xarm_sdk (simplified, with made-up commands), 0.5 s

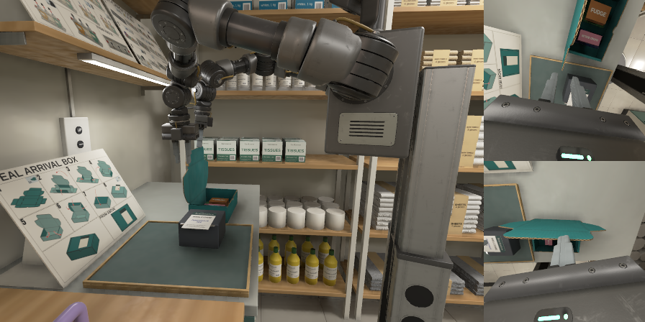R 641 -51 273, 11 3 -99, 51 -86 3, 0. L 590 127 243, 4 -14 -99, -95 -30 0, 26. Base. Camera 68 820 396, 40 -90 -18, -91 -40 1
right.set_servo_cartesian([641.2, -50.7, 272.8, 178.0, -6.3, 30.8])
right.set_gripper_position(0)
left.set_servo_cartesian([590.3, 127.3, 242.8, 179.8, -8.2, -72.6])
left.set_gripper_position(204)
base.move(0.0, 0.0, 0.0)

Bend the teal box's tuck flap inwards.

right.set_servo_cartesian([618.3, -60.4, 261.3, 178.2, -6.5, 30.5])
left.set_servo_cartesian([591.8, 127.4, 211.1, 180.2, -8.0, -74.6])
